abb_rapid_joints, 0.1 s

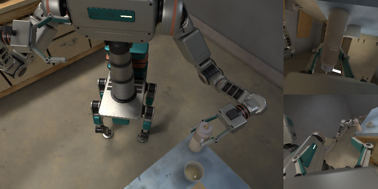R joints 48 31 -7 123 -87 96 -24, 368 -109 358, -20 97 -14, 90 12 -41, 144. L joints 16 35 24 92 -111 104 -90, 576 416 115, 54 -82 -19, 84 55 0, 57. Torso joints 341. Camera 952 225 885, -58 -6 -81, -11 99 1
T_ROB_R: MoveAbsJ [47.5,30.6,-6.6,122.6,-86.8,96.4,-24.0], vmax, fine, tool0;
T_ROB_R: g_MoveTo 143.9;
T_ROB_L: MoveAbsJ [16.3,35.0,24.3,92.1,-110.8,103.6,-90.3], vmax, fine, tool0;
T_ROB_L: g_MoveTo 57.4;
Set_torso [341.3];

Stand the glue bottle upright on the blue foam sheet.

T_ROB_R: MoveAbsJ [47.7,30.6,-6.7,122.6,-86.9,96.3,-23.9], vmax, fine, tool0;
T_ROB_L: MoveAbsJ [15.1,36.8,25.9,91.2,-109.6,105.3,-91.3], vmax, fine, tool0;
T_ROB_L: g_MoveTo 97.6;
